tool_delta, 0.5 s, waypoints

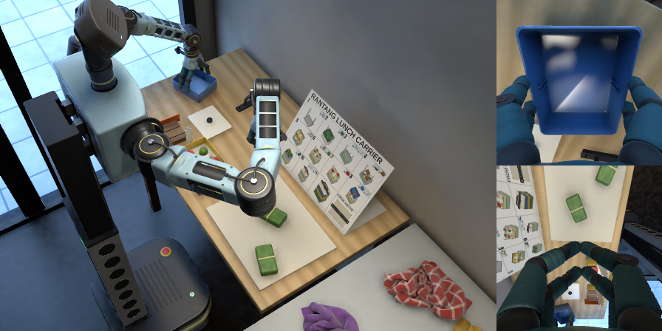R 50 1164 1009, 0 100 0, -84 0 -55, 0, tips 19 -5 130, 19 8 130, -19 10 130, -19 -4 130. L -221 1457 1629, 0 100 0, 62 0 79, 112, tips 19 65 130, 19 -66 130, -19 -66 130, -19 66 130. Base. Camera 2312, 0 78 63, 100 0 0

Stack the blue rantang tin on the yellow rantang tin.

R500500500501500500501t500502499i500495498m500499499r500502499 L457457422500500500489t500483505i500529506m500529506r500471506 B500500500
